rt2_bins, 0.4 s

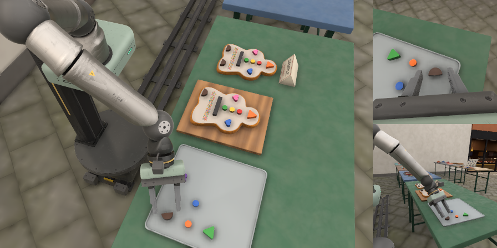R 500 -438 38, 29 -62 -73, -91 -42 0, 50. Camera 624 -662 783, -17 55 -82, 95 31 1

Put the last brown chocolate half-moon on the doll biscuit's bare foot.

0 131 123 117 128 128 130 139
